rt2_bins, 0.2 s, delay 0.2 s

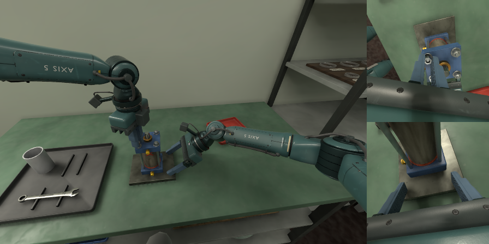R 493 -12 29, 0 79 -62, 100 -1 0, 85. L 469 81 170, -1 1 -100, 90 -43 -1, 13. Base. Camera 113 -11 501, 79 -10 -61, -13 -99 0

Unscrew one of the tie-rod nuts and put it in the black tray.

0 128 128 128 128 128 128 58 127 139 144 127 129 106 233 128 128 128
